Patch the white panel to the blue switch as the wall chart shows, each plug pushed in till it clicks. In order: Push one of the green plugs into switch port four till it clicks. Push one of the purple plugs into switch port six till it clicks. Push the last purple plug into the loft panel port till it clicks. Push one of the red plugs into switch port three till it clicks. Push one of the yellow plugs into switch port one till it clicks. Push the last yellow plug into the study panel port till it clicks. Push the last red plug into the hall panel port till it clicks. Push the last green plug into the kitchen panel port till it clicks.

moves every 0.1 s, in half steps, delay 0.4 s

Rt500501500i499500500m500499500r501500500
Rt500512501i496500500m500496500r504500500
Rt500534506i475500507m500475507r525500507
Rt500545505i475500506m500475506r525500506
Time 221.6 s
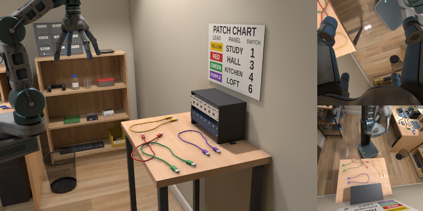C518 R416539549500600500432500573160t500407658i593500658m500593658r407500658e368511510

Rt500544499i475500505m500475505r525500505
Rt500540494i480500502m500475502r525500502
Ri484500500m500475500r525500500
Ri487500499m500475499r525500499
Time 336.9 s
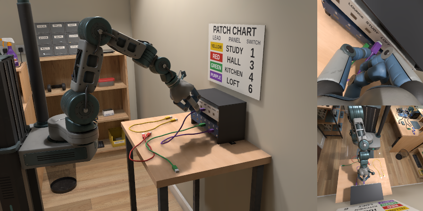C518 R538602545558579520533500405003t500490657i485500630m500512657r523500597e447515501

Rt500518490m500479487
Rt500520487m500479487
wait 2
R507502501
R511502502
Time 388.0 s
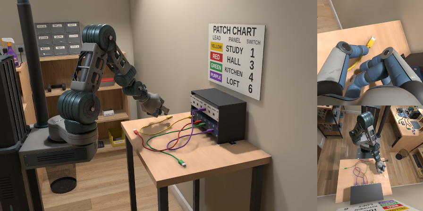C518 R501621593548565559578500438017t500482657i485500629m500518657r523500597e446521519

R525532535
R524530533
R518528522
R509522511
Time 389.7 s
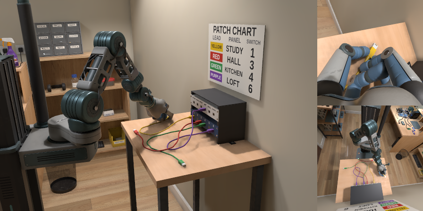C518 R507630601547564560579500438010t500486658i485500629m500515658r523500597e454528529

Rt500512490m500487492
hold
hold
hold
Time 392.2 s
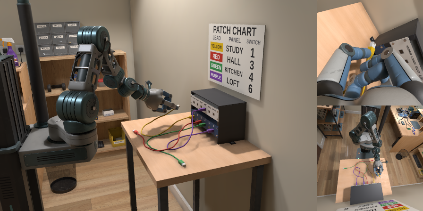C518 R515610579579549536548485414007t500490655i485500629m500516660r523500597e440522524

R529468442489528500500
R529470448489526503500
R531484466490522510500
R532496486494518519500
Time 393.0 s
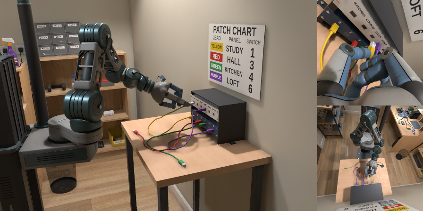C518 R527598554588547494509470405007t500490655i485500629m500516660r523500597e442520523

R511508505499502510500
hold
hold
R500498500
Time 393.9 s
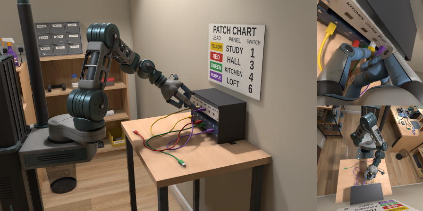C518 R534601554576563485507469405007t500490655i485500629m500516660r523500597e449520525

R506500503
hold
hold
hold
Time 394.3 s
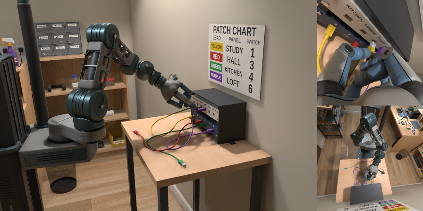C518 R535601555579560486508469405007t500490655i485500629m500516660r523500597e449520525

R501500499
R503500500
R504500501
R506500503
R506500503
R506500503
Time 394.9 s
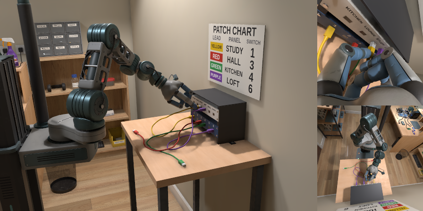C518 R535601555579560486508469405007t500490655i485500629m500516660r523500597e449521525

hold
hold
hold
hold
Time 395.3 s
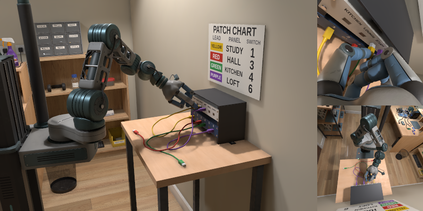C518 R536601556579560486508469405007t500490655i485500629m500516660r523500597e450521526

R504500501499500499500
R506500503497500497500
R510500504
R510500504
R511500502
hold
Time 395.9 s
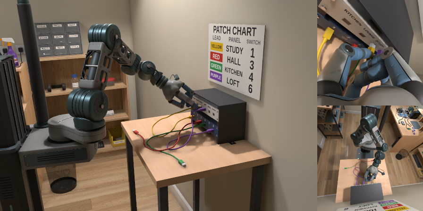C518 R537601556579560486507468406007t500490654i485500629m500516660r523500597e450521526

R509502503
Rt500493506m500502501
hold
hold
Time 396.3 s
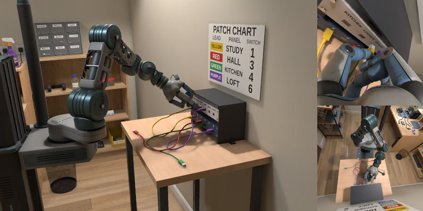C518 R537601556579559485507467406006t500492654i485500629m500516660r523500597e450522527

Rm500501500
Rt500493501m500507500
Rt500493500
Rt500495500
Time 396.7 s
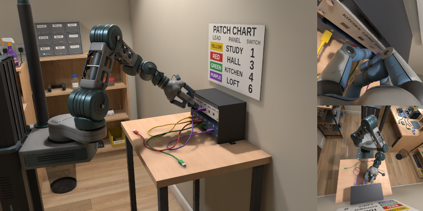C518 R538601556579559485507467406001t500490656i485500629m500510658r523500597e451522528

hold
hold
hold
hold
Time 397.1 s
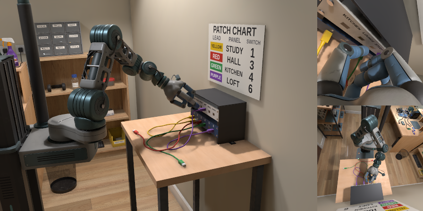C518 R538601556579559486507467406014t500483658i485500629m500516658r523500597e451522527

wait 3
R483496498
R463492498503502503500
R449496499509508505500
R448506500516516509500
R452516504522520512500
R455520504524520512500
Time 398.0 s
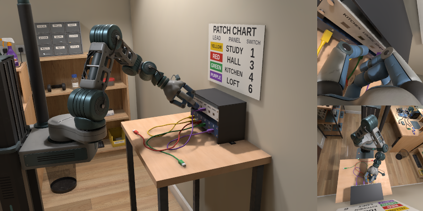C518 R537601556579559486507467406016t500482658i485500629m500518658r523500597e450521527

R455522504527520512500
R456522506527520512500
R463520504523518511500
R472516504517512508500
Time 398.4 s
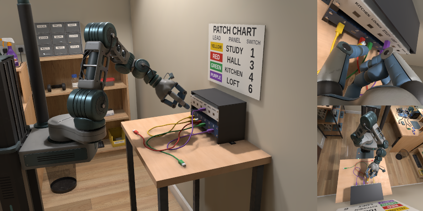C518 R527602557575565485500478403016t500482658i485500629m500518658r523500597e446519524

R482508502510506504500
hold
R500500500
hold
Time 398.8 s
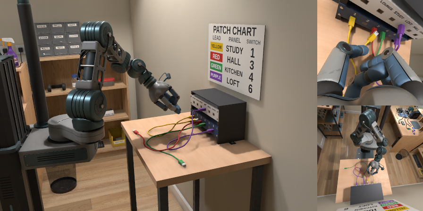C518 R518607558568573488487496401016t500482658i485500629m500518658r523500597e443518521

hold
R508504500503502494500
R516506501507502487500
R523508502511502480500
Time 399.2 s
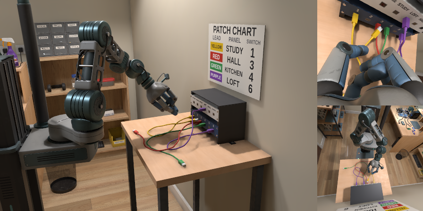C518 R515608558566574490484500401016t500482658i485500629m500518658r523500597e442518520

R524508503512504478500
R521508501511504480500
R516506501508502486500
R508502500
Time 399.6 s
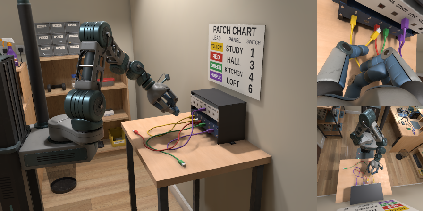C518 R517609558569572490483503401016t500482658i485500629m500518658r523500597e443519521

R503500500503500497500
hold
hold
R517512497
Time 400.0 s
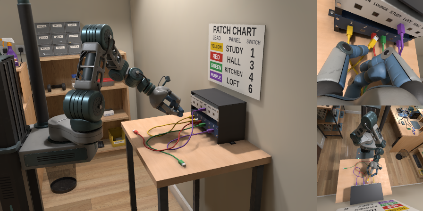C518 R522610559578562493482512402016t500482658i485500629m500518658r523500597e443521525

R535524495
R542530493500502500500
R539530493
R527526495
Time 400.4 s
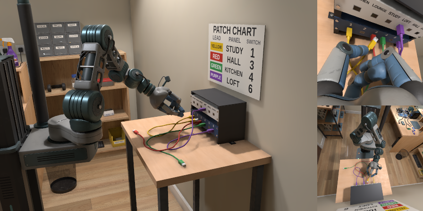C518 R522610559579561494482514403016t500482658i485500629m500518658r523500597e443522525

R516522498
R504514498
hold
hold
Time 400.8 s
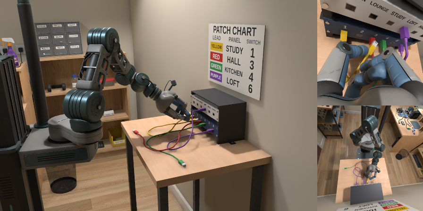C518 R530615557579561493481513403016t500482658i485500629m500518658r523500597e448525529

hold
Rt500506500m500495500
hold
R503500500m500495500
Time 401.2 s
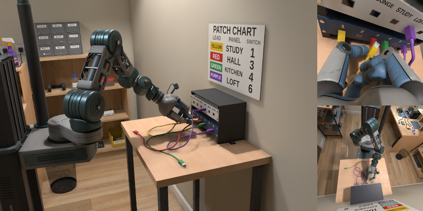C518 R532618557579561493481513403016t500482658i485500629m500517657r523500597e450527530

Rt500505499m500494499
Rt500507498m500490498
Rt500508497m500487496
Rt500509496m500484494
Rt500510494m500482491
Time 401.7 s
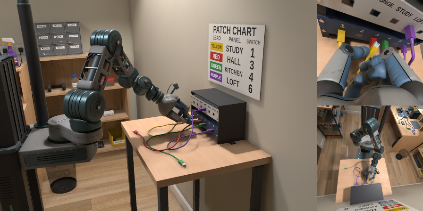C518 R531618557579561493481513403010t500486658i485500629m500515659r523500597e450526530

Rt500511493m500482490
hold
hold
hold
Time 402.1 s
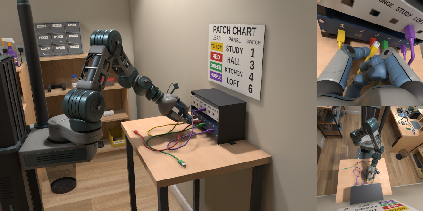C518 R531618556579561493481513403008t500487659i485500629m500515660r523500597e450526530

R503480503500494500500
R501458501499490499500
R498438496494486500500
R493428490487480499500
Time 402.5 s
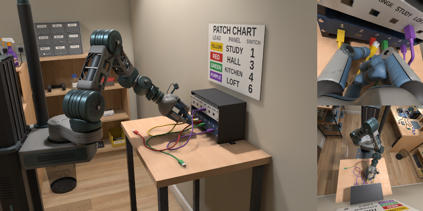C518 R531618556579561493481513403008t500488658i485500629m500514660r523500597e450526530

R488426483483472492500
R484432479480468487500
R484450479479466494500
R488470483479468508500
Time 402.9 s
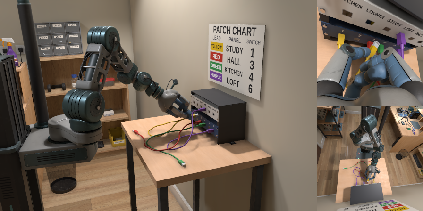C518 R531611557579561497487511401008t500488658i485500629m500514660r523500597e448522524

R498490487482478519500
R505502494485486525500
R513510501488492527500
R517512505492496526500
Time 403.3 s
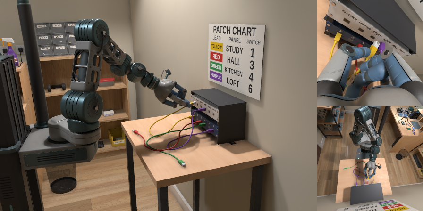C518 R528597553582557506510497400008t500488658i485500629m500514660r523500597e440516511

R521514506494500524500
R523512508495502520500
R521512506495502517500
R519512506496502516500
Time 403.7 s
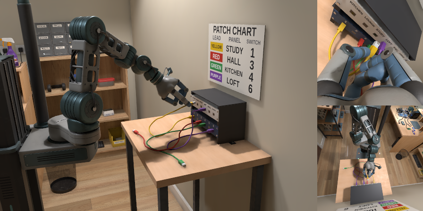C518 R529597552571570509523489403008t500488658i485500629m500514660r523500597e440514504

R511508505498502511500
hold
R500498500500500500500
hold
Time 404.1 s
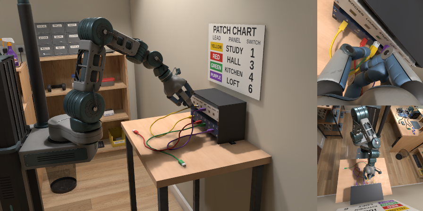C518 R533600553559580506524489404008t500488658i485500629m500514660r523500597e446515508

R500500500
hold
hold
hold
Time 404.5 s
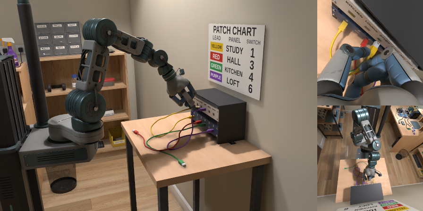C518 R534601554555583504524489403008t500488658i485500629m500514660r523500597e449516510

R501498501500498497500
R503498503500498494500
R506498503
R506500503500500497500
R504500501
hold
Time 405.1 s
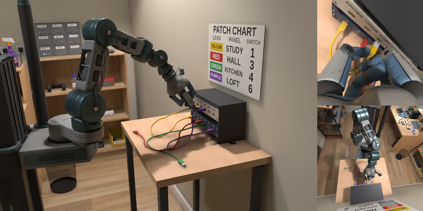C518 R534601554556582505524489404008t500488658i485500629m500514660r523500597e449516510

hold
hold
hold
R503500500
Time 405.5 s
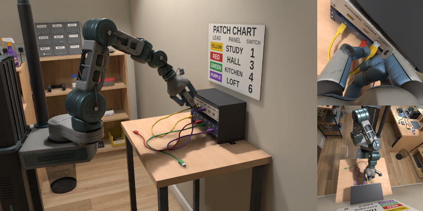C518 R535601554558581505524488404008t500488658i485500629m500514660r523500597e449516511

R506500503
R506500503
R506500503
R504500501
R506500503
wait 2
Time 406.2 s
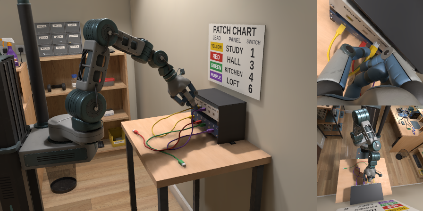C518 R536601554558581505524488404008t500488658i485500629m500514660r523500597e449516511

hold
hold
hold
R506500503
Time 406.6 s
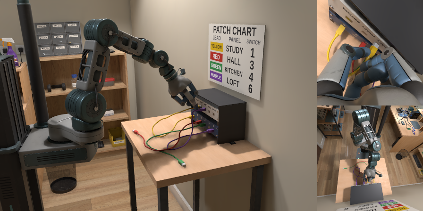C518 R537601555558582505524488404008t500488657i485500629m500514660r523500597e450516512

hold
R509500503
hold
Rt500501500m500496497
Rm500494495
Rt500502500m500493495
Rt500504499m500490493
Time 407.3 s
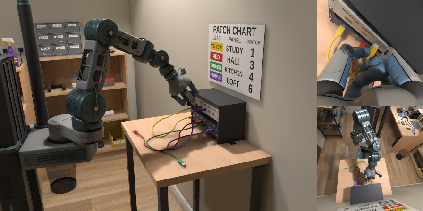C518 R537601555558582505524488404007t500488657i485500629m500514660r523500597e450517512

R503500500t500506498m500487493
Rt500508497m500485493
hold
hold
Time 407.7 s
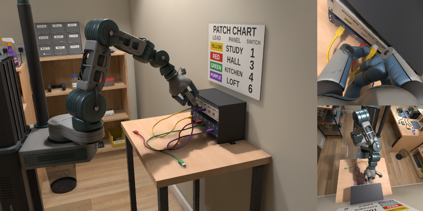C518 R537601555558582505525488404009t500486659i485500629m500515658r523500597e450517512

hold
R507500498501498501500t500503497m500496499
R508500497503496503500t500505496m500494499
R510500498t500506495m500492498
Rt500508495m500489496
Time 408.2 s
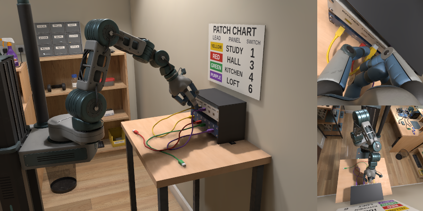C518 R537601555558582505525488404008t500487659i485500629m500514658r523500597e450517512

R506500503t500509495m500486494
Rt500510496m500484491
hold
hold
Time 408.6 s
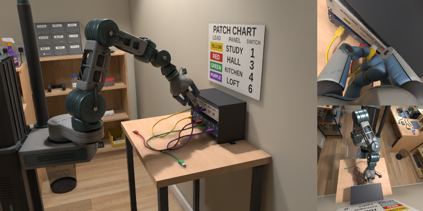C518 R538601555556582507526490404009t500487657i485500629m500514660r523500597e451517511

Rt500501501m500497498
Rt500502501m500494496
Rt500494500m500495497
Rt500490497
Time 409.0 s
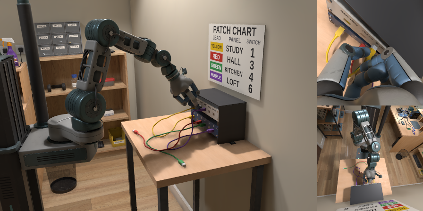C518 R538601555556582507526490404008t500488657i485500629m500514659r523500597e451517511

Rt500486497
Rt500493497m500500501
Rt500502500m500505501
Rt500507502m500506501
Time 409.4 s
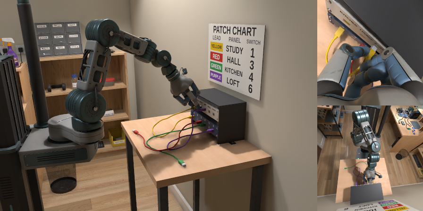C518 R539601555557582507526490404011t500483659i485500629m500513658r523500597e451517511

Rt500507502m500505500
Rm500503500
Rm500502500
hold
